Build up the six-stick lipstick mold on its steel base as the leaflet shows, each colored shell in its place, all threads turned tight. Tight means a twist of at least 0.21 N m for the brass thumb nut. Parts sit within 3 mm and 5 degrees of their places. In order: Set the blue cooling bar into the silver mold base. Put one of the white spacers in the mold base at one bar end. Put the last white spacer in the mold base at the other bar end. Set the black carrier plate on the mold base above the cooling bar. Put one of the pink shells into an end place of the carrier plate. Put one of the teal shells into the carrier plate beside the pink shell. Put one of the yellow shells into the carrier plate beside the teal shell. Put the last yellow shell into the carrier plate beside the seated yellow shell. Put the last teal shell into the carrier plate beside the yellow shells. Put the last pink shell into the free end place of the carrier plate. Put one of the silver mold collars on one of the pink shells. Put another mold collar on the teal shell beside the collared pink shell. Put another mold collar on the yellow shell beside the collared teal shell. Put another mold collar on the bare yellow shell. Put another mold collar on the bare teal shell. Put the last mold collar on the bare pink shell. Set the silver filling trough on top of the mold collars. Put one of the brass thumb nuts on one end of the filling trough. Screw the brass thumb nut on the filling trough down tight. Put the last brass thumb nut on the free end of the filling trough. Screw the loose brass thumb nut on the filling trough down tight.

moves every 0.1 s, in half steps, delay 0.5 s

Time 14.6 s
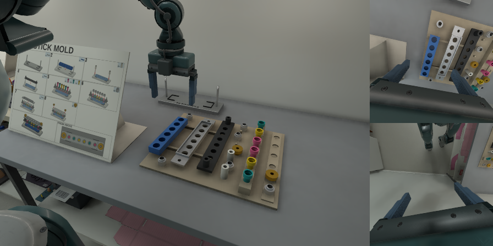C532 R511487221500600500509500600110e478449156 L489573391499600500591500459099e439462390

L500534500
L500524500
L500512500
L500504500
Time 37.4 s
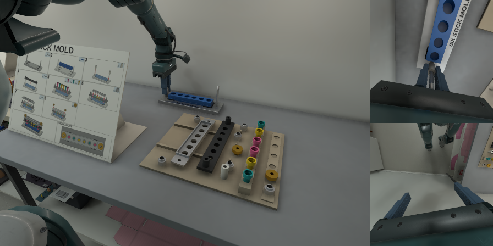C532 R511487221500600500509500600110e478449156 L479600459500600500460500408016e464504398

hold
hold
hold
L500498500
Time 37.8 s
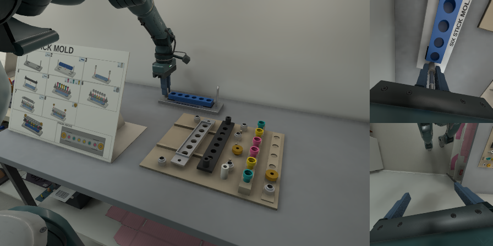C532 R511487221500600500509500600110e478449156 L479601459500600500460500408016e464504398

L500488500
L500474500
L500456500
L500440500
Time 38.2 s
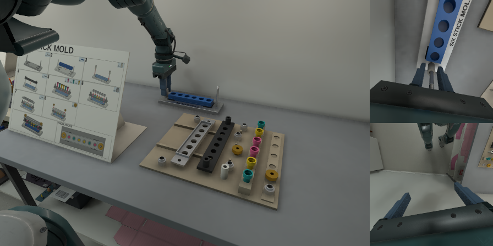C532 R511487221500600500509500600110e478449156 L479601459500600500460500408029e464504398

L500424500
L501418493498498501500
L515442460498492501500e442444492
L531474422500484500500
